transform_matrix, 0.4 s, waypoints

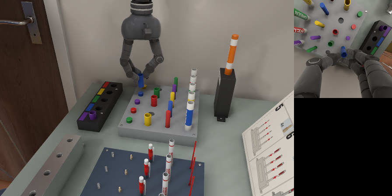R 665 67 77, -3 -3 -100, -100 -9 4, 5, tips 0 -16 176, 15 17 178, -15 6 176. Camera 633 -598 418, 6 83 -55, 100 -8 -1
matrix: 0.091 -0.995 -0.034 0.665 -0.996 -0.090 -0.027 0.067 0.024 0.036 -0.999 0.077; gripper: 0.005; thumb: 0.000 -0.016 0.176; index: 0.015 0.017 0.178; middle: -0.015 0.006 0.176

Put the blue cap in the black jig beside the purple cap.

matrix: 0.092 -0.995 -0.042 0.555 -0.995 -0.091 -0.028 0.019 0.025 0.044 -0.999 0.070; gripper: 0.000; thumb: 0.000 -0.010 0.173; index: 0.015 0.009 0.175; middle: -0.015 0.005 0.176
